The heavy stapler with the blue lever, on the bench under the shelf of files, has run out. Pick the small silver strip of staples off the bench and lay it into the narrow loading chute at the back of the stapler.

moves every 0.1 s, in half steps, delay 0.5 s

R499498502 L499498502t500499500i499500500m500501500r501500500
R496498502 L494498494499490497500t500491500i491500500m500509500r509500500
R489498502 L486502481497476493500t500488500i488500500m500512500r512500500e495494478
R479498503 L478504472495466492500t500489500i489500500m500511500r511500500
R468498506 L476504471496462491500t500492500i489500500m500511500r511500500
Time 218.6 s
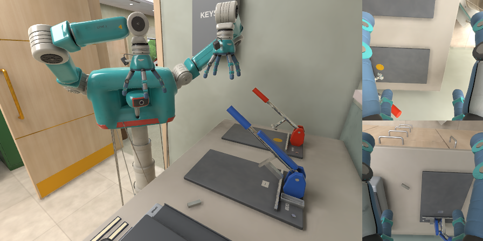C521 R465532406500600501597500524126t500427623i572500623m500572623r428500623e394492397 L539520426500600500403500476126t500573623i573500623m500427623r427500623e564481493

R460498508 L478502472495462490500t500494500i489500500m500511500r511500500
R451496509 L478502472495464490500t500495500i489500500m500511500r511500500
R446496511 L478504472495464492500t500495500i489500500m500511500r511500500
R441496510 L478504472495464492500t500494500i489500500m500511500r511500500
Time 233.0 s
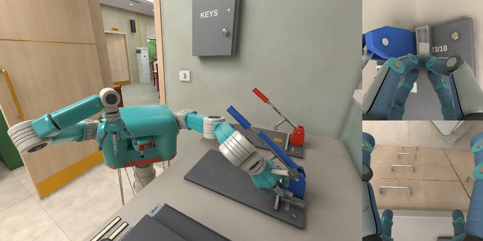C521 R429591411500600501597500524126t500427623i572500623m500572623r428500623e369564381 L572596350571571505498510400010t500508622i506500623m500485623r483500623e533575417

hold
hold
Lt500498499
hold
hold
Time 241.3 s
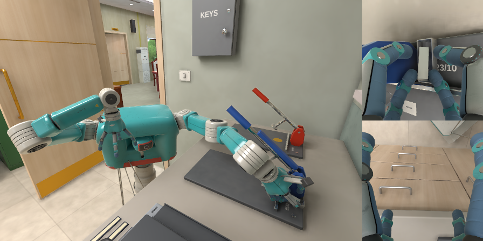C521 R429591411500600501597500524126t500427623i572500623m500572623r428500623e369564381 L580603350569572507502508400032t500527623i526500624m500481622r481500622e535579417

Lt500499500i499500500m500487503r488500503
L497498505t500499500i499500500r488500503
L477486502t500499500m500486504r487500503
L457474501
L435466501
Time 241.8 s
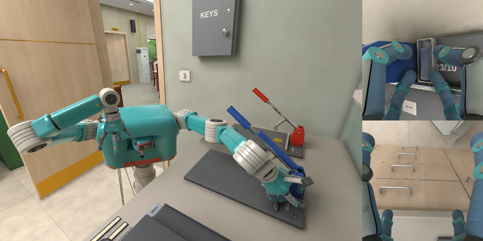C521 R429591411500600501597500524126t500427623i572500623m500572623r428500623e369564381 L580603350569572507502508400033t500525623i525500623m500479621r480500622e535579417

L425462502m500505499r504500499
L422464503m500509498r508500498
L425466502m500509498e473472497
L431468504r505500499e472468496
L440470505
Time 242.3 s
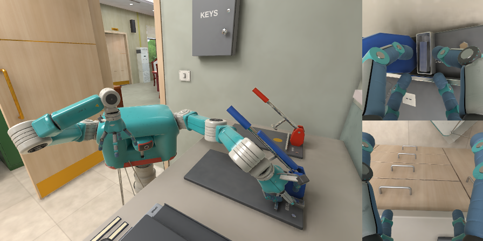C521 R429591411500600501597500524126t500427623i572500623m500572623r428500623e369564381 L576601350569572507502508400043t500524623i524500623m500468625r469500625e534577417

L450476504
L466480502
L482488503
hold
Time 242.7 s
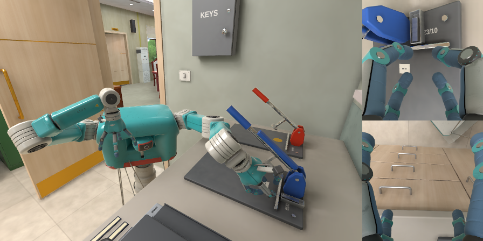C521 R429591411500600501597500524126t500427623i572500623m500572623r428500623e369564381 L559594350569572507501508400037t500524623i524500623m500474624r474500623e531573417

hold
hold
hold
hold
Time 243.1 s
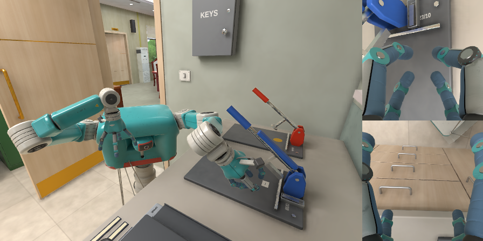C521 R429591411500600501597500524126t500427623i572500623m500572623r428500623e369564381 L549589351570572507502508400035t500524623i524500623m500476623r476500623e525569416

hold
hold
hold
hold
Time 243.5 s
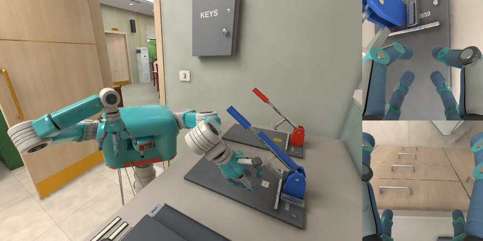C521 R429591411500600501597500524126t500427623i572500623m500572623r428500623e369564381 L548588351569572507502508400035t500524623i524500623m500476623r476500623e525569416

hold
hold
hold
hold
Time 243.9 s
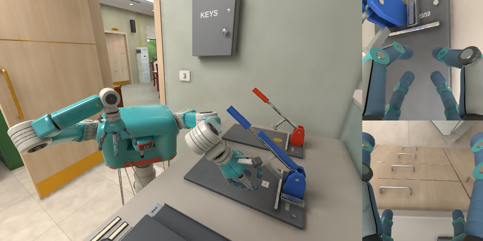C521 R429591411500600501597500524126t500427623i572500623m500572623r428500623e369564381 L548588351569572507502508400035t500524623i524500623m500476623r476500623e525569416

hold
hold
hold
hold
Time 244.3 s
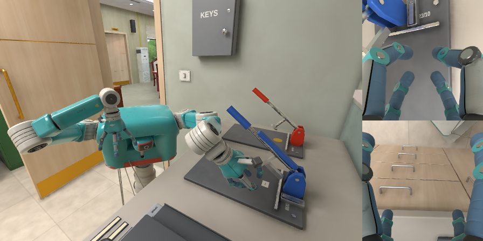C521 R429591411500600501597500524126t500427623i572500623m500572623r428500623e369564381 L548588351569572507502508400035t500524623i524500623m500476623r476500623e525569416

done
